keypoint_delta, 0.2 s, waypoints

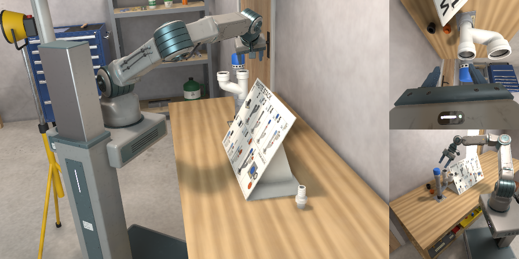R 195 371 1485, 9 76 64, -99 12 0, 70. Camera 693, -3 41 91, 100 7 0

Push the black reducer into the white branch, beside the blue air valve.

R535487532579420492601472540
